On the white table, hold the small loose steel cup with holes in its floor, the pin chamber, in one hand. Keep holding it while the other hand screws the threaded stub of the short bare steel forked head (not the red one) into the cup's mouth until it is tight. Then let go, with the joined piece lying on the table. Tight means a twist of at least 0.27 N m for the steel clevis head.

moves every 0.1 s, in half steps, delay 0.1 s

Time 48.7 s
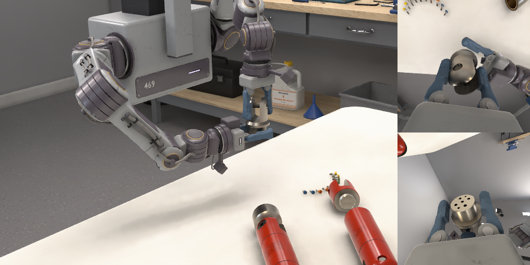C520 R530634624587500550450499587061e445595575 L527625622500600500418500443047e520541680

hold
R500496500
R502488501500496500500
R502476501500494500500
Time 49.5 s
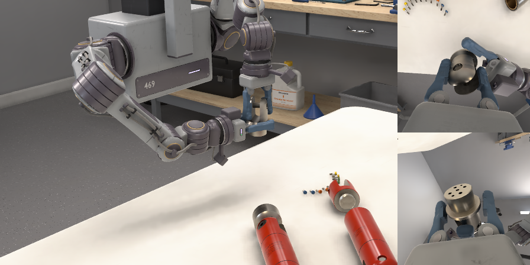C520 R531627625585500552448500585067e444590575 L527625622500600500418500442047e520541680

R501480498
hold
hold
R500500500500500500460
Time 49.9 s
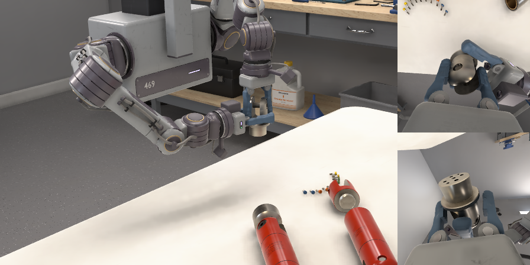C520 R531624624585500552448500585067e442587575 L527625622500600500418500442047e520541680

R500500500500500500460
R500500500500500500460
hold
R500500500500500500460
R500500500500500500460
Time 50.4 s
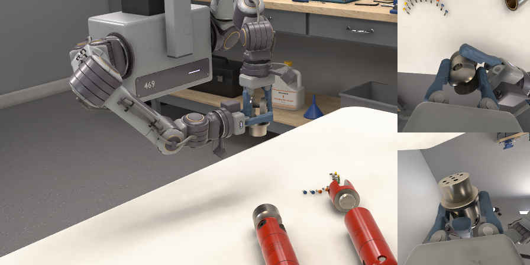C520 R531624624585500552448500585046e442587575 L527625622500600501418500443047e520541680

R500500500500498500460
R500500500500498500490
R500500500500500500490
R500500500500500500490
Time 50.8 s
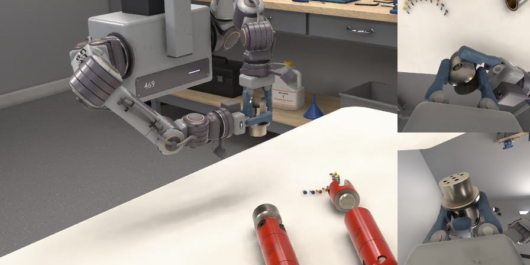C520 R531624624585500553447500585045e442587575 L527625622500600501418500442047e520541680

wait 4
L501494498498500499510
hold
hold
hold
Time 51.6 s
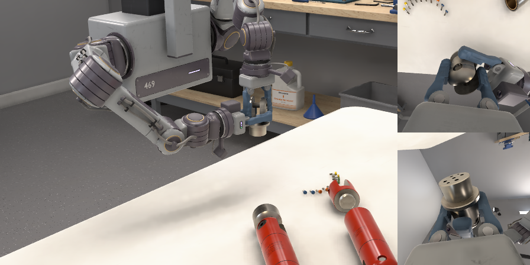C520 R531624624585500553447500585045e442587575 L527625622500600500418500442048e520541680

hold
hold
L500500500
L500490500
L500478500
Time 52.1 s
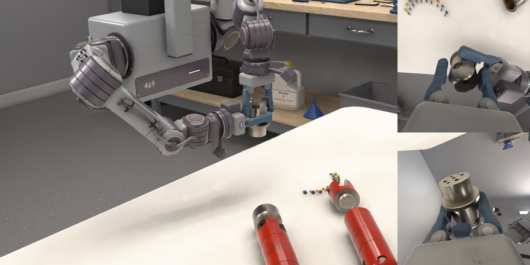C520 R530624625585500553447500585045e442587575 L527624622500600500418500442057e520540680

L500458500
L502444501
L506438506502496501500
R501498498499498502500 L514442511502490501500
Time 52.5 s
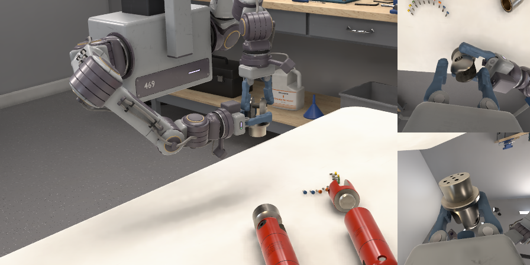C520 R530624625585500553447500585045e442587575 L527618622500600500418500442057e519538683

R500498496496496507500 L534460528500472500500
R501500491492490514500 L557480545500454500500
R501502487481480526500 L577494565500436500500
R500506481470468536500 L593498577502424501500
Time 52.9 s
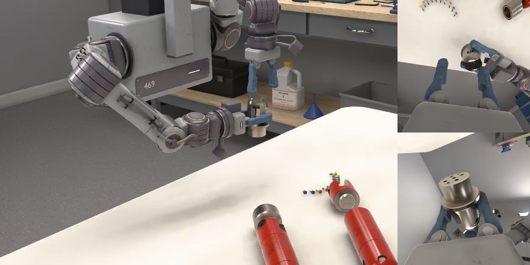C520 R530624624583504555445500584045e442585575 L532610627500600500428500431057e520535689

R497510470456458548500 L602500585500416500500e548488559
R495516464444452555500 L606500587500414500500
R494526456436450557500 L605500589501414498500
R494540454429448552500 L601500587503416499500
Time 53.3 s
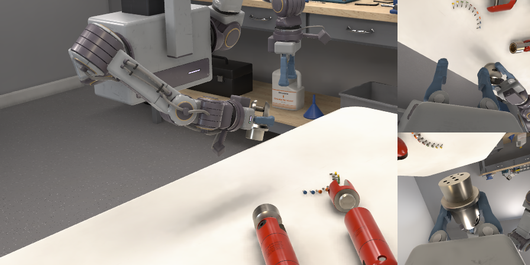C520 R529627619559544568424501565045e448565583 L552610643500600499475499403057e530533701

R495560452424446547500 L592500579503424499500
R493572451420446542500 L577502565503436499500
R494582449415446534500 L552500545501456498500
R494584449415446527500 L532500525501474498500
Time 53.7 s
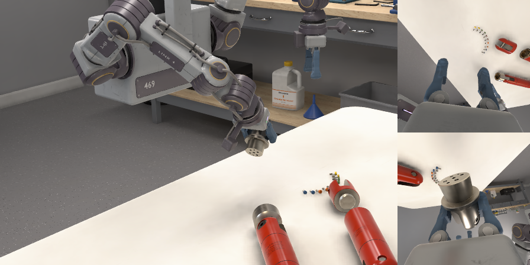C520 R528639611520584550407501536045e468556599 L567610656499600500519500402057e535533708

R496584450416448518500
R499582457423452511500e578516605
R501580465436460505500e559528575
R499576476451470502500e544538542 L500500500
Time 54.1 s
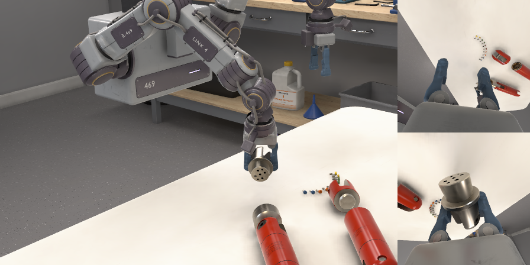C520 R528655603501600508400501506045e483559616 L570610658500600500526500403057e535533708

R500570486467480500500e531542515
R500562493481488500500e522542499
R502546497e513534491
R499532497496498500500e507526488
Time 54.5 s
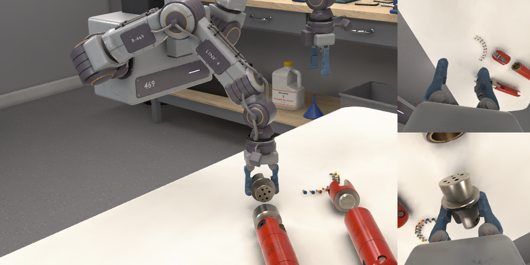C520 R527667601500600490400500494045e487567617 L570610658500600500526500403057e535533708

R502518497e501516487
R501510498e499510487
R501506498e499508490
R500504500e498506492
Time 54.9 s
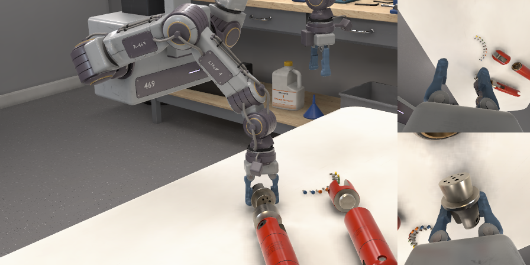C520 R527672601501599489400500494045e488570615 L570610658500600500526500403057e535533708

R500502500e498504492
Re498502492
hold
hold
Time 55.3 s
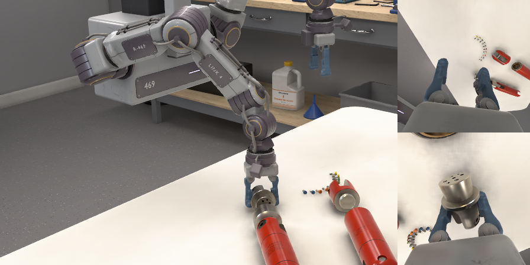C520 R527672601501599489400500494045e487571614 L570610658500600500526500403057e535533708

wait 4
R501496498
hold
hold
R501496498500500500515
hold
hold
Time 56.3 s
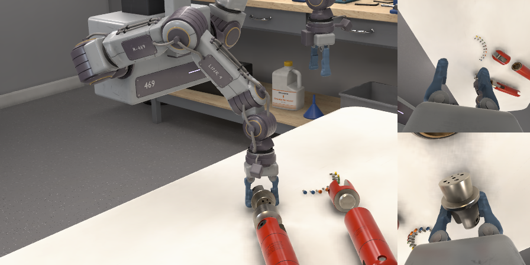C520 R528672600501599489400500494046e487571613 L570610658500600500526500403057e535533708

hold
hold
hold
hold
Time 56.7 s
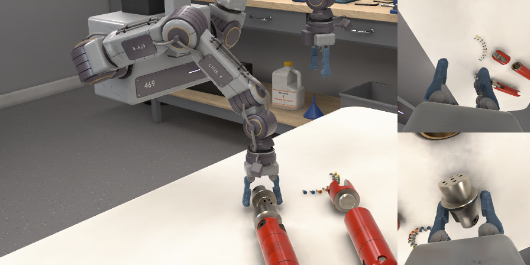C520 R528672600501599489400500494060e487570613 L570610658500600500526500403057e535533708

R499492502
R499482502e492488495
R500460504e484474492
R500440507e479460496
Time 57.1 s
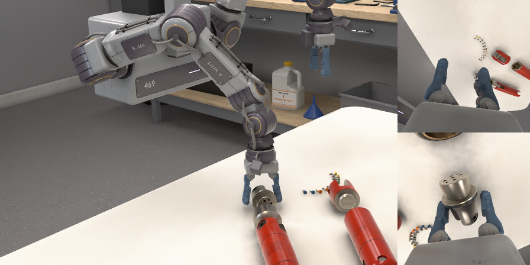C520 R527669601501599489400500494060e486568613 L570610658500600500526500403057e535533708

R499424509e475446506
R499418509e474444512
R499420509e473446514
R499426509e474454515
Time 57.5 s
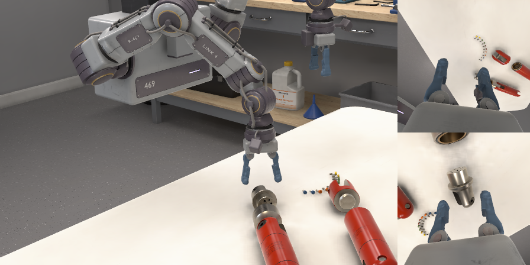C520 R527657602501599489400500494060e483561614 L570610658500600500526500403057e535533708

R500444507e481466512
R500464504
hold
R500494500
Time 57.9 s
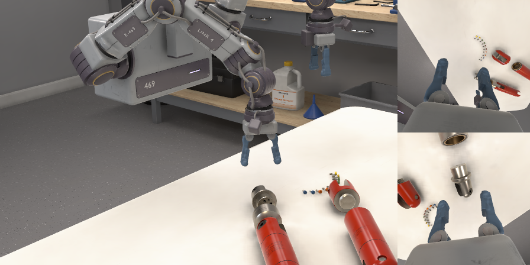C520 R527647603501599489400500494060e478554616 L570610658500600500526500403057e535533708

hold
hold
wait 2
R500502500
hold
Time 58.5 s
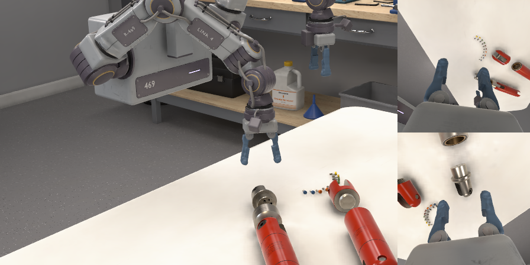C520 R527647603501599489400500494060e478554616 L570610658500600500526500403057e535533708

R500502500
hold
hold
hold
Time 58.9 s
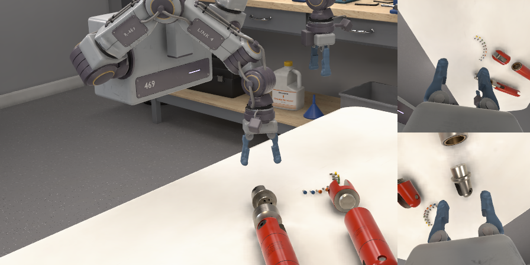C520 R527647603501599489400500494060e479554616 L570610658500600500526500403057e535533708

hold
hold
hold
hold
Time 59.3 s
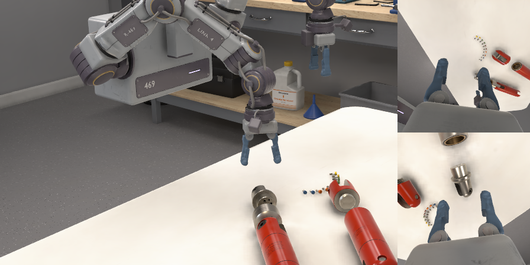C520 R527647603501599489400500494060e479554616 L570610658500600500526500403057e535533708

done
